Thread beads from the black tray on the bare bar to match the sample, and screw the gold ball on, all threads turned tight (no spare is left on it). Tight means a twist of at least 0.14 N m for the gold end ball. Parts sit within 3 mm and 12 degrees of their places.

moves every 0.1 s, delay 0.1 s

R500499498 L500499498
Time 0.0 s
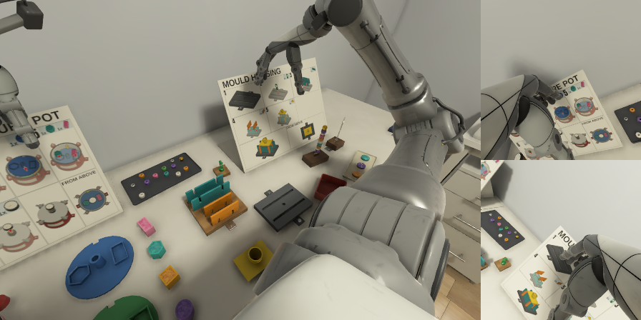C541 R526556389500600500422500562103t509490633i525612635m507613635r489613631e602566346 L407550329500600500578500438104t509510633i525388635m506387635r489387631e383510238

R500498498 L500498498
R500494498e500495500 L500495499e501497502
R500490499e500491500 L500491499e501492502
R500486499e500487500 L501486498e500488502
R501483498e500484500 L501483498e500485502
R501479498e500480500 L500480498e501481502
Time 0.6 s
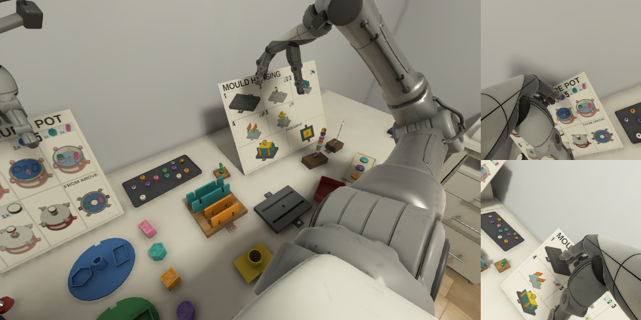C541 R526556389500600500422500562103t509490633i525612635m507613635r489613631e602565346 L407550329500600500578500438104t509510633i525388635m506387635r489387631e383509238

R500476498e499477501 L500476498e501479501
R500472498e499474502 L500472498e502477501
R500475498e499477501 L500475498e502479502
R500477498e499479501 L500477498e501480502
R500478499e500479500 L501479499e501480502
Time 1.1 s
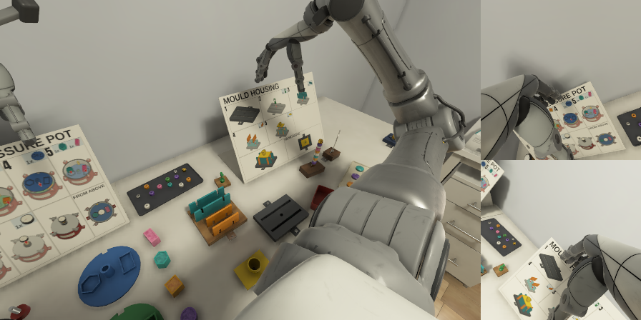C541 R526554389500600500422500562103t509490633i525612635m507613635r489613631e602563346 L407548329500600500578500438104t509510633i525388635m506387635r489387631e384508238

R500478499e500479500 L501479499e501480502
R501478498e500479500 L500478498e501480502
R501479498e500480500 L500479498e500481502
R500478498e500479500 L500479498e501480502
R500479498e500479500 L500479498e501480502
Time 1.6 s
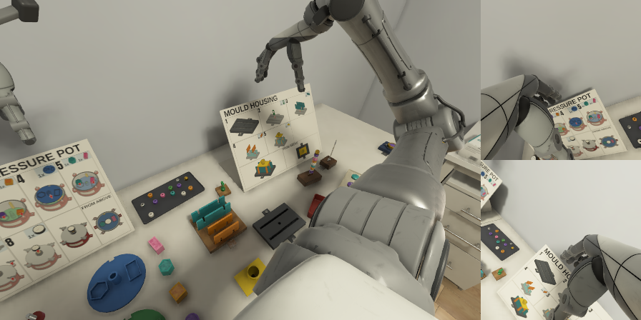C541 R526554389500600500422500562103t509490633i525612635m507613635r489613631e602565346 L407548329500600500578500438104t509510633i525388635m506387635r489387631e384509238

R500478498e500479500 L500477498e501480502
R500478498e500479500 L501478498e501480502
R500479498e500480500 L501480498e501481502
R500480498e500481500 L500481498e501482502
R500480499e499481501 L500480499e501482502
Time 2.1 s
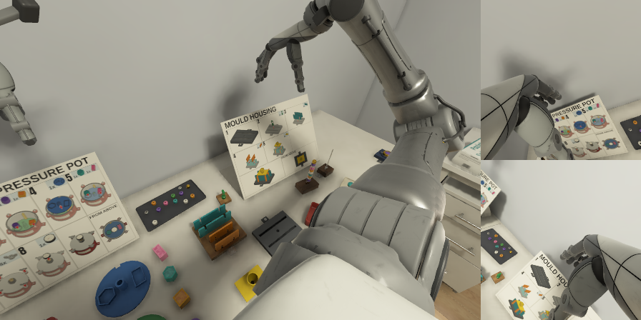C541 R526554389500600500422500562103t509490633i525612635m507613635r489613631e602564346 L407548329500600500578500438104t509510633i525388635m506387635r489387631e384508238

R500480499e499481500 L500480499e501482502
R501480498e500481500 L500480498e500482502
R501478498e500479500 L500479497e500481502
R500477498e500478500 L501477498e501479502
R500477498e500478500 L501478498e501479502
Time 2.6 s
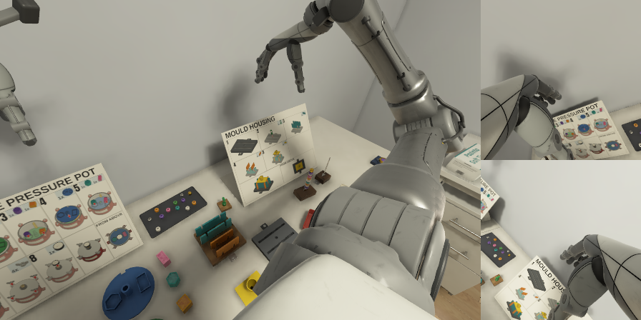C541 R526554389500600500422500562103t509490633i525612635m507613635r489613631e602564346 L407548329500600500578500438104t509510633i525388635m506387635r489387631e384508238

R500477498e500478500 L500478498e501479502
R500476498e500477501 L500477498e501479502
R500478498e500479500 L500478498e501480502
R500478498e500479500 L500478498e501480502
R501478498e500479500 L500478498e501480502
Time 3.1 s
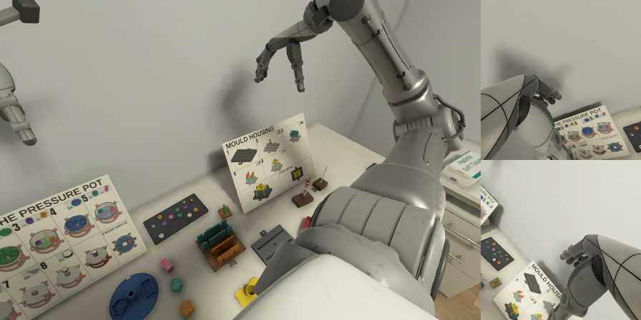C541 R526554389500600500422500562103t509490633i525612635m507613635r489613631e602563346 L407548329500600500578500438104t509510633i525388635m506387635r489387631e384508238

R501479498e500480500 L500479498e501481502
R500480498e500481500 L501480498e501482502
R500481498e500481500 L501481498e500483502
R500483498e501483499 L500484498e500483503
R500488498e501487499 L500488498e500487502
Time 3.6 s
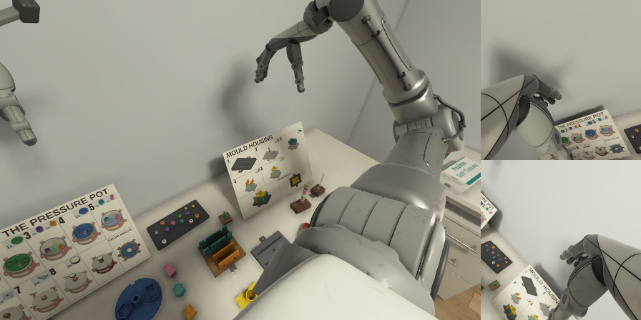C541 R526555389500600500422500562103t509490633i525612635m507613635r489613631e602564346 L407549329500600500578500438104t509510633i525388635m506387635r489387631e384509238

R500492497e500492499 L500492498e500493502
hold
hold
hold
hold
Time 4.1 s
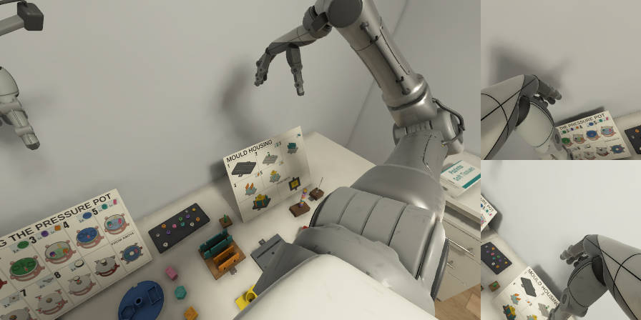C541 R526556389500600500422500562103t509490633i525612635m507613635r489613631e603566345 L407550329500600500578500438104t509510633i525388635m506387635r489387631e383510238

hold
B496500500
B484500500
R502498497 B469500500
B456500500
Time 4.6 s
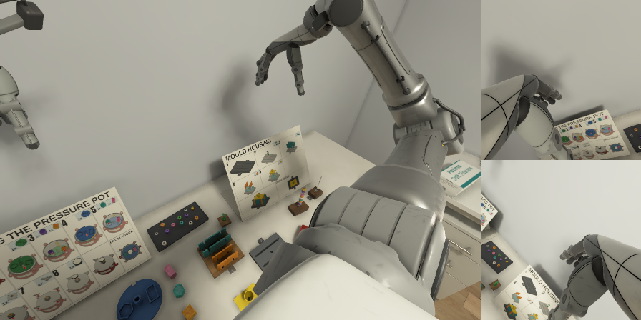C542 R527556388501600499422501562103t509490633i525612635m507613635r489613631e606566343 L408551329501600499578499438104t509510633i525388635m506387635r489387631e386510236

B450500500
B450500500
B458500500
B471500500
B487500500
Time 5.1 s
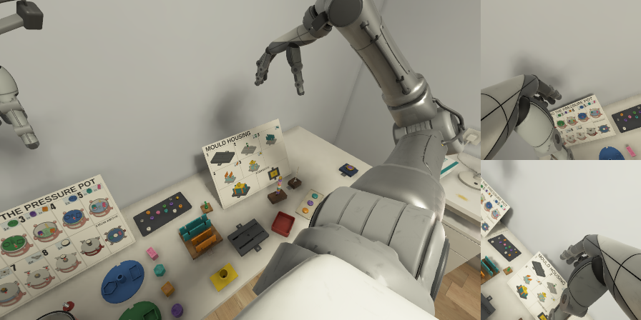C541 R525556390499600500422499562103t509490633i525612635m507613635r489613631e599566348 L406549330499600500578501438104t509510633i525388635m506387635r489387631e380511240

hold
hold
hold
hold
hold
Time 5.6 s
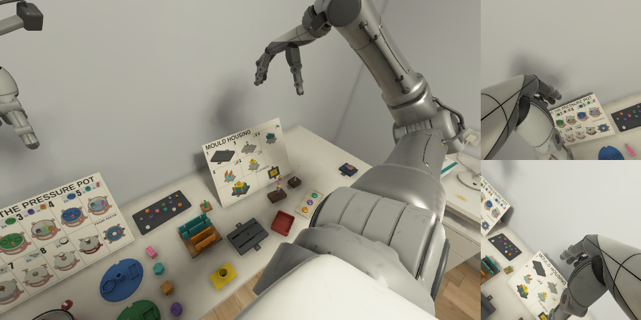C541 R526556389500600500422500562103t509490633i525612635m507613635r489613631e604566345 L408550329500600500578499438104t509510633i525388635m506387635r489387631e384510237

hold
hold
hold
hold
hold
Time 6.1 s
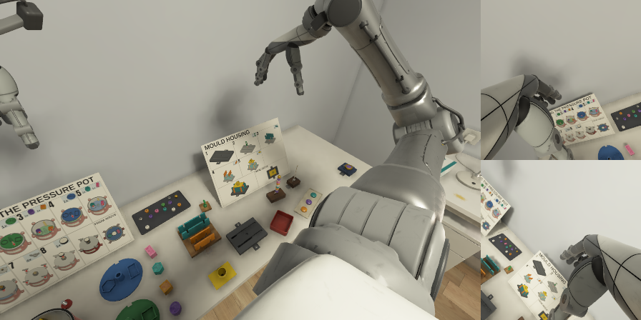C541 R526556389500600500422500562103t509490633i525612635m507613635r489613631e603566345 L407550329500600500578500438104t509510633i525388635m506387635r489387631e384510238

Ri499500500m500493500r500498500
Ri496500500m499472494r499479500
Ri493500500m499446474r499445485
Ri493500499m500445451r500437458
Rr501456444
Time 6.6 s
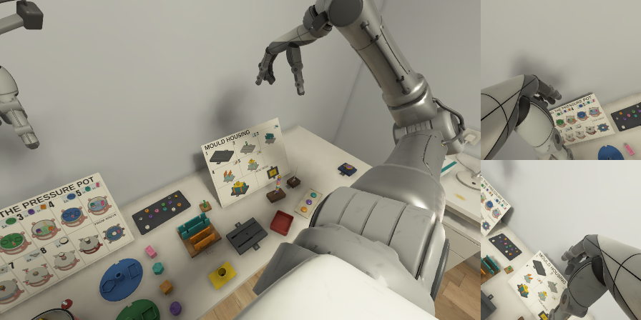C541 R526556389500600500422500562078t509490633i518610635m505558609r488558615e602566346 L407550329500600500578500438104t509510633i525388635m506387635r489387631e383510238

Ri498502499m501489477r502485457
hold
Rm500500494
R500500497t501504501i499500500r500500498
R495505497502500502500t501507501i500496500
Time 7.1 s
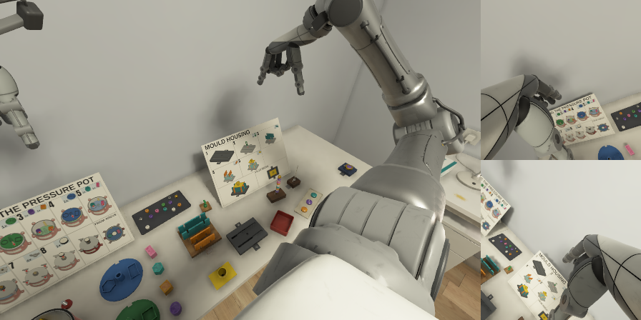C541 R526556389500600500422500562071t509491633i516609635m506547582r489543572e603566345 L407550329500600500578500438104t509510633i525388635m506387635r489387631e383510238

R488513497504500504500t502510500i500493500
R479523497t502510500i500491500
R470531497t502510500i500490500
R465536497500502501500t502510497i500490497
R464537496500503501500t502510493i500489493
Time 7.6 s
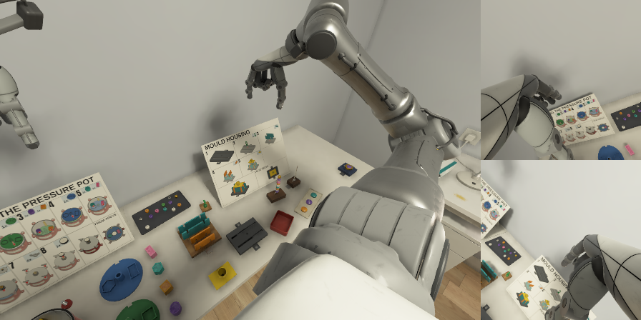C541 R513570389497600503422496563047t511507633i516594635m506547581r489543571e602571345 L407550329500600500578500438104t509510633i525388635m506387635r489387631e383510238

R464538495501504501500t503510490i500490490
R463537495501504501500t502510491i500491491
R463537496501504501500t502510495i500491495
R463537496501505501500t502509498i501490498
R463538496501506501500i501490500
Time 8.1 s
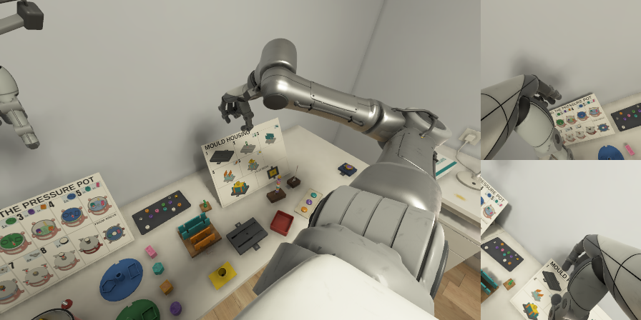C541 R493591387497600503428496569023t515523622i517578624m506547581r489543571e596568351 L407550329500600500578500438104t509510633i525388635m506387635r489387631e384510238

R463537497501506501500i501495500e475507519
R463537497500506502500t501503500i501495500
R463537497500506502500t501504500
R463537497501507501500t501504500
R462537497501507501500t500502500
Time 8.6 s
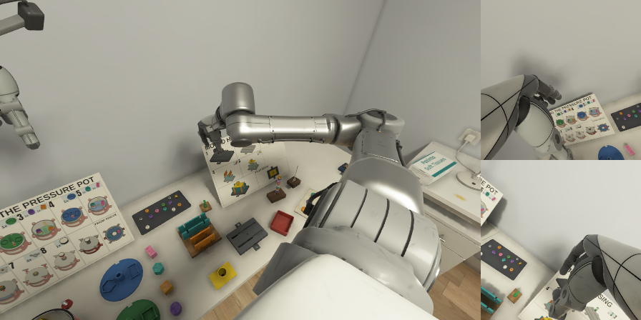C541 R473612387497600504436496577013t516529622i518571624m506547580r489543571e579579360 L408550329500600500578500438104t509510633i525388635m506387635r489387631e384510238

R461537496501507501500t500504499i500494498m500500499r500500499
R462537495501507501500t500501500i500499500m501500500r500500501
R462537496501507500500t500502499i500498499r500500501
R462537496500507500500t500501501i500502501m500500501
R462537497500506501500t500501500
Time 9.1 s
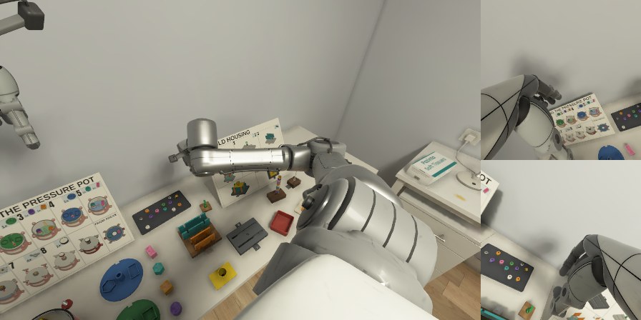C541 R451635385498600503447496585010t517532622i518569623m507547580r489543572e555601361 L408550329500600500578500438104t509510633i525388635m506387635r489387631e384510238

R463538497501506501500
R463538497501507500500
R463538496501507500500
R463538497501506501500
R463538497501506501500e459517486
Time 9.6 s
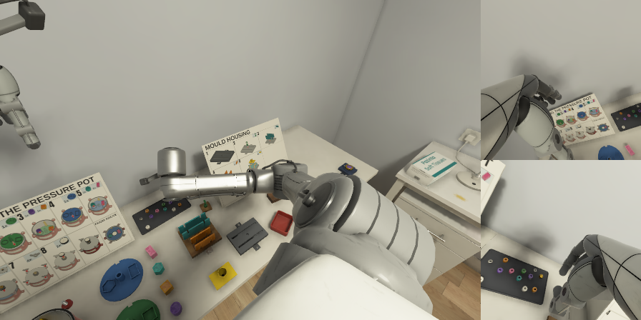C541 R433653385498600504457496590010t517532622i518570624m507547581r489543572e533615354 L408550329500600500578500438104t509510633i525388635m506387635r489387631e384510238

R464538497501505500500e459514486
R465538497501505500500e459513484
R466540497501505501500e459512481
R467541497501504501500e459509480
R471541497501503501500e461507480
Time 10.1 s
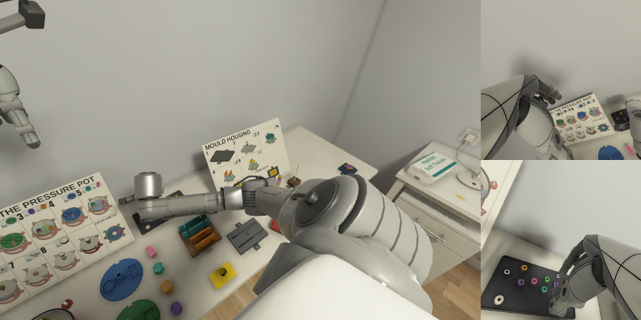C541 R414675383499600504464496593010t517532622i518570624m507547581r489543572e512621345 L408550329500600500578500438104t509510633i525388635m506387635r489387631e385510238

R476539498501502501500
R485531498
R493521499
R498510499
hold
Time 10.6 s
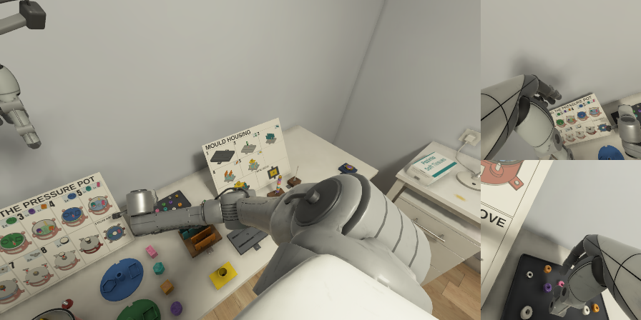C541 R406690383499600505466495594010t517532622i518570624m507547581r489543572e502624338 L408550329500600500578500438104t509510633i525388635m506387635r489387631e385510238

R501499499
hold
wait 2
R501498498
hold
R501498498
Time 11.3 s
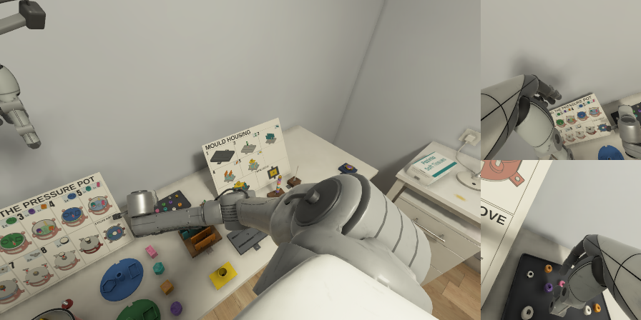C541 R406690383498600505466495594010t517532622i518570624m507547581r489543572e502624338 L408550329500600500578500438104t509510633i525388635m506387635r489387631e385510238

hold
hold
R499505498
R498512497
R498515497
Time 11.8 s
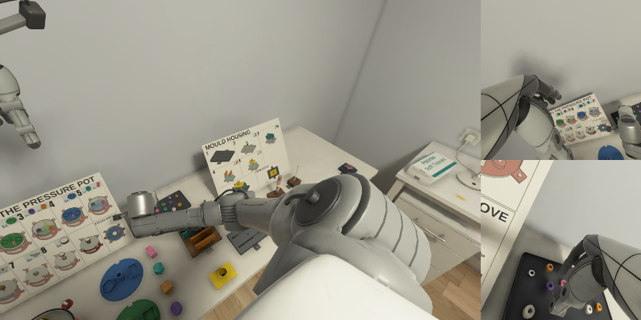C541 R405694382498600505466495594010t517532622i518570624m507547581r489543572e501624337 L408550329500600500578500438104t509510633i525388635m506387635r489387631e385510238

R499514498
R500512498
R501509498
R501504499
hold
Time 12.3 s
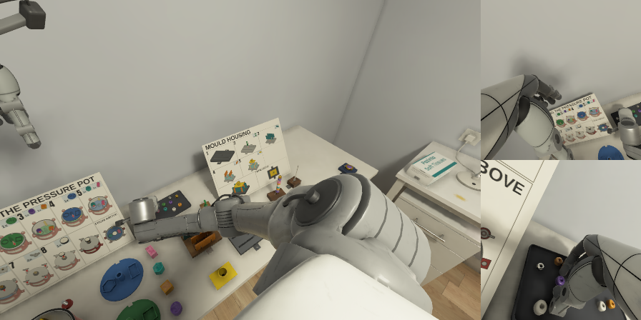C541 R405699382498600505466495594010t517532622i518569624m507547581r489543572e498625334 L408550329500600500578500438104t509510633i525388635m506387635r489387631e385510238

hold
Rt500501501i500498500
Rt501504501i500495500
hold
Rt501505500i500495500
Rt501506500i501495500
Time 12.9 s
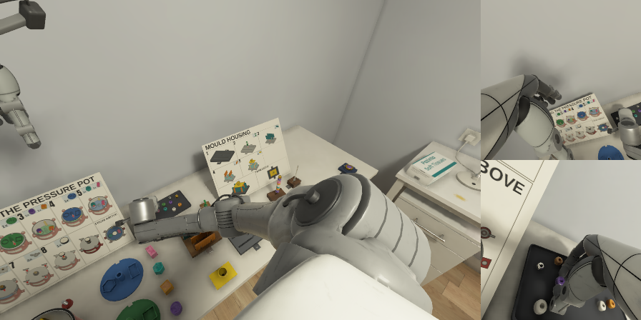C541 R405699382498600505466495594004t517536623i518565624m507547580r489543572e498625335 L408550329500600500578500438104t509510633i525388635m506387635r489387631e385510239

Rt500502500i500497500
Rt500503499i500496498m500500499r500500499
Rt500507497i501493496m500500497r500500497
R501499499t501510496i502490495m500500496
R501494499t501510497r500500497
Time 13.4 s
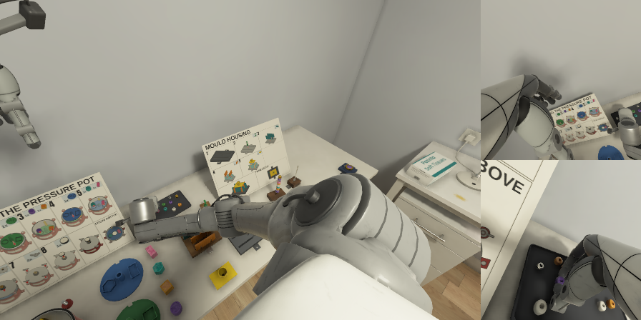C541 R405699382498600505466495594002t517537622i519563623m507547578r489543569e498625334 L408550329500600500578500438104t509510633i525388635m506387635r489387631e385510238

R502487499t501510497m500500497r500500497
R510478499t501510497m500500497r500500497e512497511
R519471499t501510497m500500497r500500497e524497516
R532469500500501500500t501510497m500500497r500500497e535499517
R543469501500502499500e543500516
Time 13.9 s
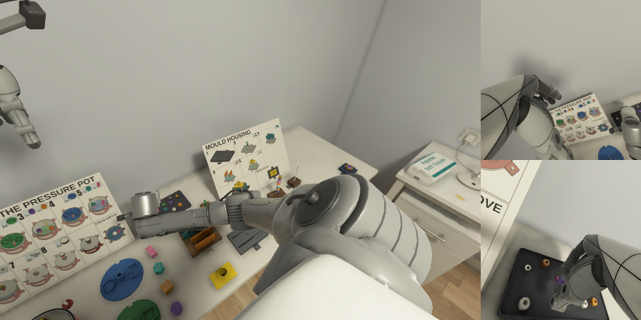C541 R413688383498600505467494594001t517537623i519562623m507547573r489544565e511625341 L408550329500600500578500438104t509510633i525388635m506387635r489387631e385510238

R549471502500504499500t501510496m500500497r500501497e545499514
R551474503499505500500e545497511
R552477505499506499500t501510496m500500497r500501498e544495509
R552479506500506499500e542494507
R552481506500506499500t501510496m500501498r500501499e542493505
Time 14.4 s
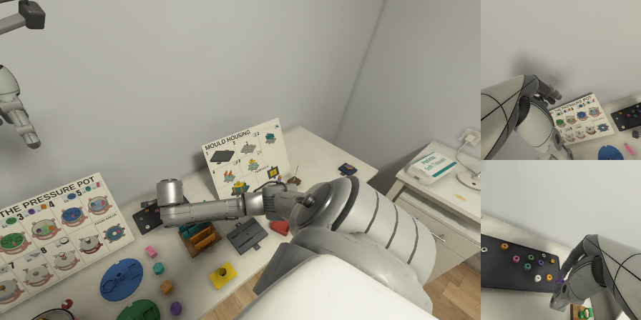C541 R440674385498600506475494597001t517537623i519562623m507547569r489545562e536624346 L408550329500600500578500438104t509510633i525388635m506387635r489387631e384510238

R553482507500507499500e542491504
R554483509499508499500
R554485510499508499500t501510496m500501499r500501499
R554486511500509499500
R554486512500509499500e539485499
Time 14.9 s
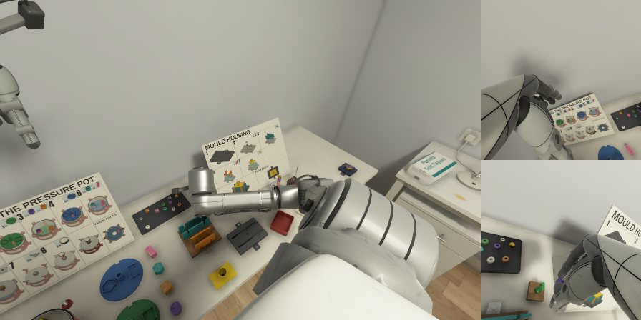C541 R469666391499600505489495599002t517537623i519562623m507549567r489546560e560618346 L408550329500600500578500438104t509510633i525388635m506387635r489387631e384510238

R554488512500509499500e539482499
R553489513500509500500e538481497
R553490514500509500500e536481495
R554490516500509499500e534480494
R554491517500509499500e532479493
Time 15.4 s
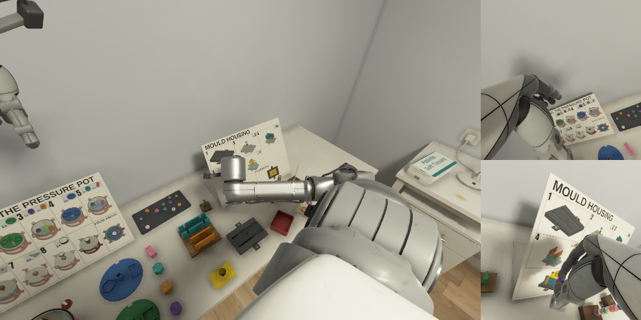C541 R498660399500600505506495600002t517537623i519562623m507549567r489546560e582607344 L408550329500600500578500438104t509510633i525388635m506387635r489387631e384510238

R553492517500508499500e530479492
R552494517501508499500e528479491
R552495518501508499500e525480491
R552495520501508500500e523481491
R552496521500508500500e520482492
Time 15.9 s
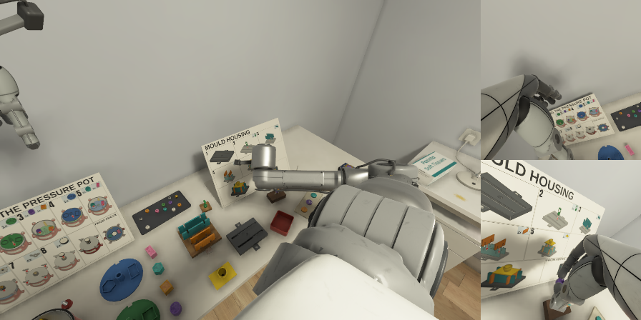C541 R526658410501600505521495598002t517537623i519562623m507549567r489546560e598596338 L407550329500600500578500438104t509510633i525388635m506387635r489387631e384510238

R551497521500507499500e517484492
R550498522501506499500e514486493
R550500523501506500500e512488494
R550501525501506500500e508490496
R548503525501504499500e505493498
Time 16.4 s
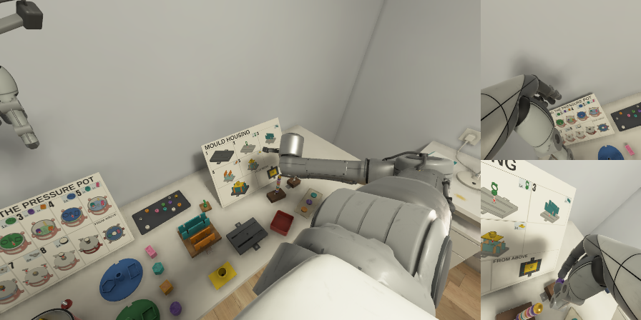C541 R553658423501600504532495595002t517537623i519562623m507549567r489546560e606587334 L407550329500600500578500438104t509510633i525388635m506387635r489387631e383510238

R543505524501503499500e502496500
R533507518
R521506511t501510495i501493497
R509504504
R502501500
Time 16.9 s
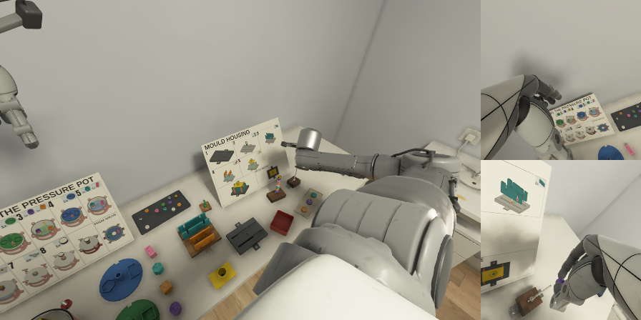C541 R568661432502600505535495594002t517537622i519563623m507549567r489546560e607586334 L407550329500600500578500438104t509510633i525388635m506387635r489387631e383510238

hold
hold
hold
hold
R499505500
R498511501
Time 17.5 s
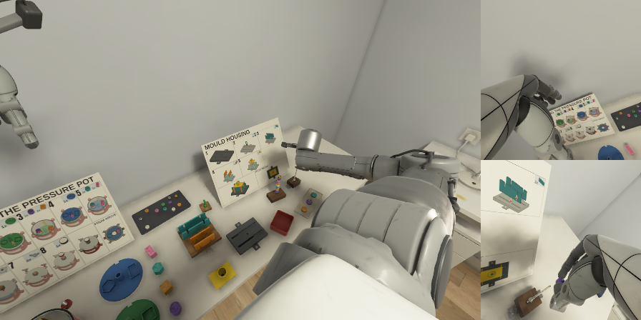C541 R568662432502600505535494594002t517537622i519563623m507549567r489546560e606587334 L407550329500600500578500438104t509510633i525388635m506387635r489387631e383510238

R498512501
R498511500
R499509499
R500505498
R501502498
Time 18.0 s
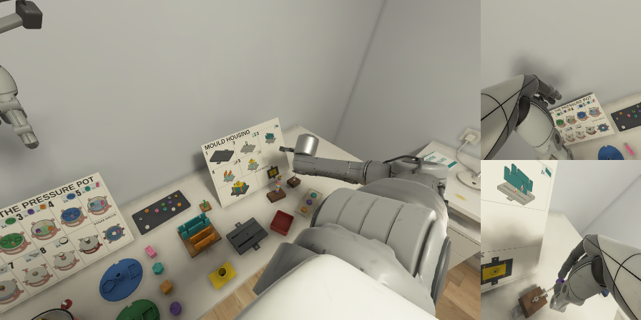C541 R568669433502600505534495594002t517537622i519563623m507549567r489546560e604592334 L407550329500600500578500438104t509510633i525388635m506387635r489387631e383510238

hold
hold
hold
R500505499
R500512499
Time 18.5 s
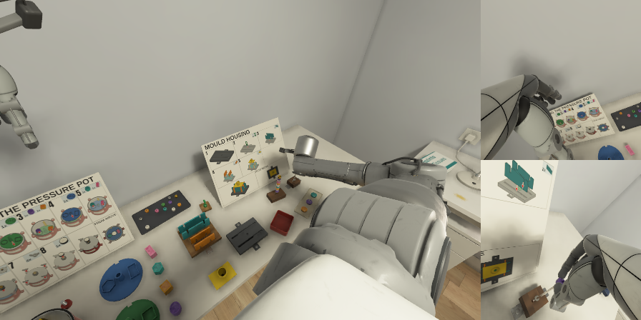C541 R568670433502600505534495594002t517537622i519563623m507549567r489546560e603593334 L407550329500600500578500438104t509510633i525388635m506387635r489387631e383510238

R500521498
R500528498
R500531498e486519500
R500529499
R500524498
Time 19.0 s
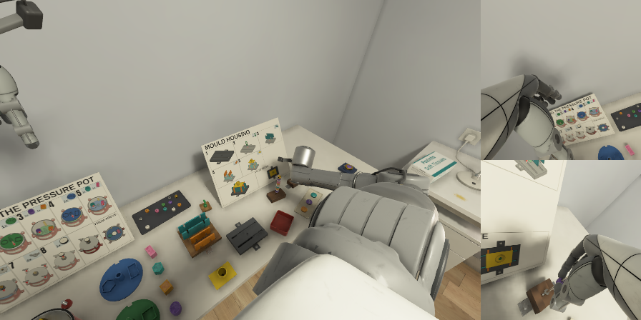C541 R567685433502600505534495594002t517537622i519562623m507549567r489546560e597603333 L407550329500600500578500438104t509510633i525388635m506387635r489387631e383510238

R501517498t501508497i501495498
R501508498t500503499i500498499
Rt500499500i499500500
Ri500501500
Rt500499500
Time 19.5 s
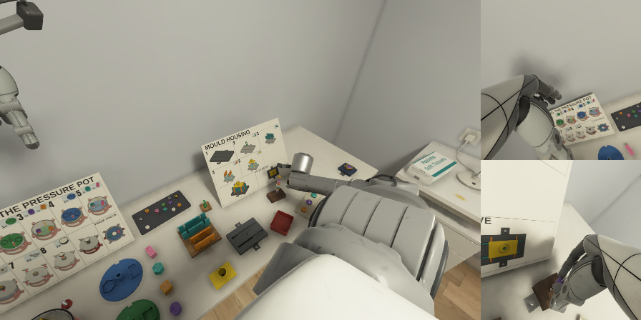C541 R568689433502600505534494594004t517536622i519564623m507549567r489546560e595606333 L407550329500600500578500438104t509510633i525388635m506387635r489387631e383510238

Rt500499500i500501500
Rt500497500i500503500
Rt499496500i499504500
Rt500498500i500502500
Ri500501500m500499502r500499502
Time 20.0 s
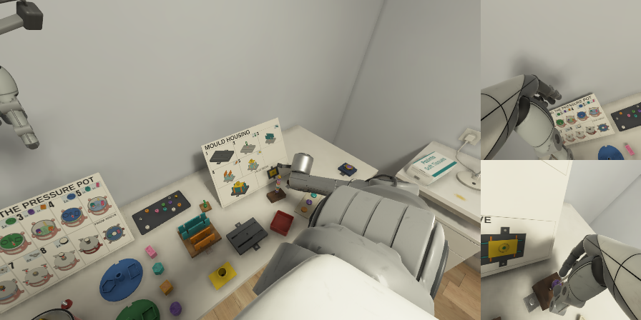C541 R568689433502600505535494594009t517532622i518568623m507549567r489546560e595606333 L407550329500600500578500438104t509510633i525388635m506387635r489387631e383510238

R500497499i500501500m500499506r500498505
R500489499m500499506r500499506
R500478498m500500507r500499506
R500464498m500499506r500499505
R500454498m500500505r500499504e516470506
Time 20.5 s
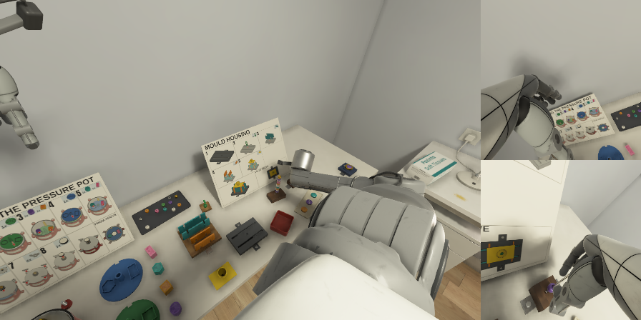C541 R568681433502600505535494594009t517533622i518569623m507547576r489544568e599601332 L407550329500600500578500438104t509510633i525388635m506387635r489387631e383510238

R496451496e516467506
R490453493t500499500m500500502r500500502e513470505
R475465484m500500502e506483504
R461477476499499500500e499495504
R453486472499498500500e494504505
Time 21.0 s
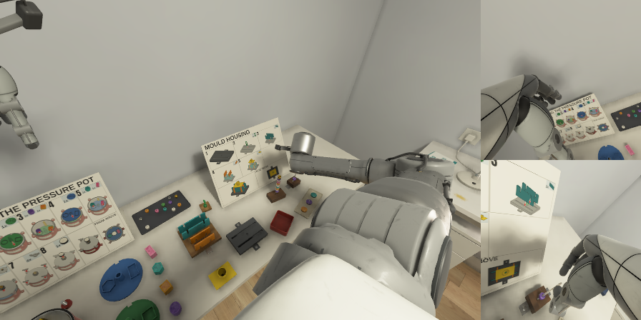C541 R558661427502600506534494594010t517532622i518569623m507547580r489544571e605589334 L407550329500600500578500438104t509510633i525388635m506387635r489387631e383510238

R450491472499496500500e490508507
R449495473499494501500e487511508
R449496474499494501500e484513509
R449498475500493500500e480516511
R448499476500492500500e478517512
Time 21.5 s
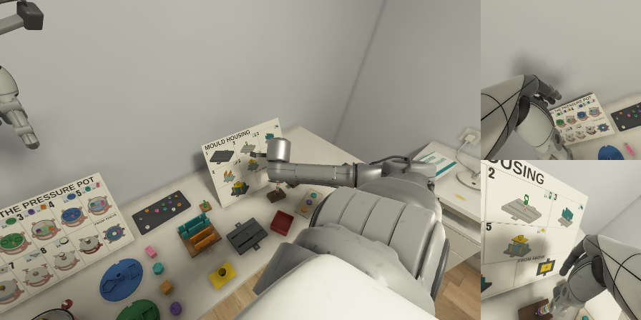C541 R531658413502600506525494597010t517532622i518569623m507547580r489544571e598595338 L407550329500600500578500438104t509510633i525388635m506387635r489387631e383510238

R448501477499492500500e475519512
R448502477499492501500e472520511
R448503478500491501500e470520511
R448504479500491500500e468520511
R448505480499491500500
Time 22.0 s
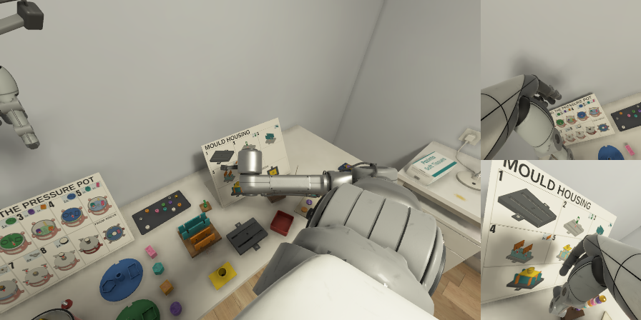C541 R502660402501600506509494599010t517532622i518569623m507547580r489544571e584606343 L407550329500600500578500438104t509510633i525388635m506387635r489387631e384510238

R448506481499490501500
R448507482500490501500
R448507483500490501500
R447508483500490501500e460515507
R447509484500490500500e459512506
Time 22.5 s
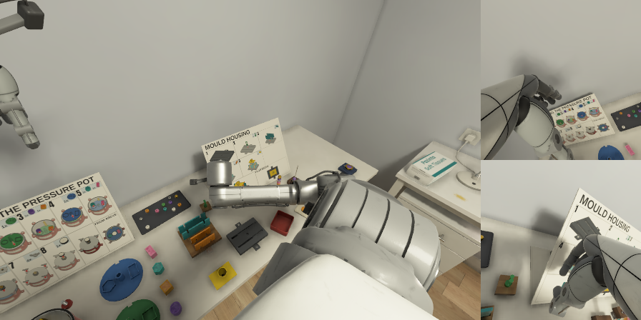C541 R471665392500600505489495599010t517532622i518569623m507547580r489544571e564616347 L408550329500600500578500438104t509510633i525388635m506387635r489387631e384510238

R448510485500491500500e458512504
R448511486500491501500
R448512486500491501500
R447512487500491501500
R448513489500491501500
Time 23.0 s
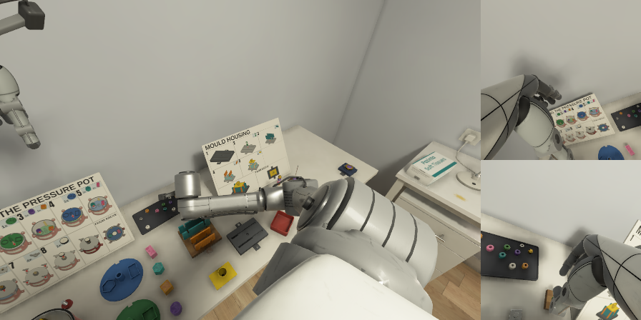C541 R445672386500600505474495596010t517532622i518569623m507547580r489544571e541622347 L408550329500600500578500438104t509510633i525388635m506387635r489387631e384510238

R448514490500492501500e455504498
R448516490500493501500e454502497
R448517491500493501500
R449517493500493501500
R450518494500494501500
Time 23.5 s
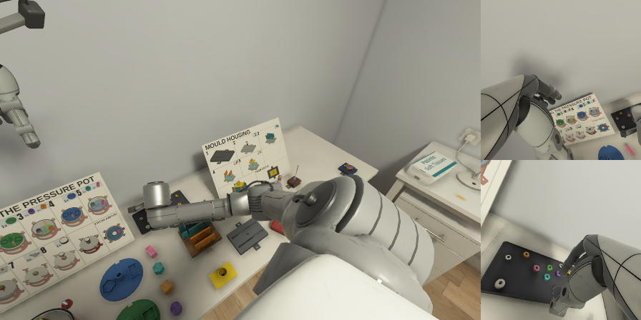C541 R416681381499600504461496592010t517532622i518569623m507547580r489544571e516623344 L408550329500600500578500438104t509510633i525388635m506387635r489387631e385510238

R452521495501496501500
R456522496501498502500
R468519497
R482514498
R494508499500500501500
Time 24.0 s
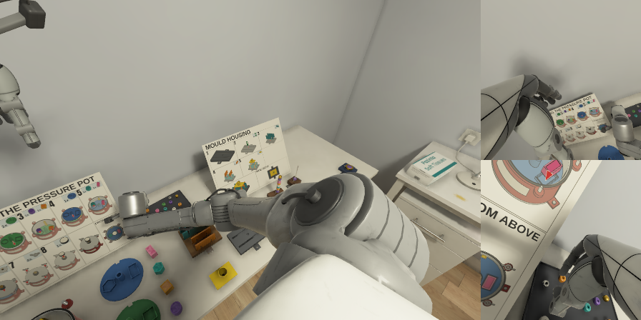C541 R396692380498600505457495590010t517532622i518569623m507547580r489544571e494622336 L408550329500600500578500438104t509510633i525388635m506387635r489387631e385510238

hold
hold
hold
hold
hold
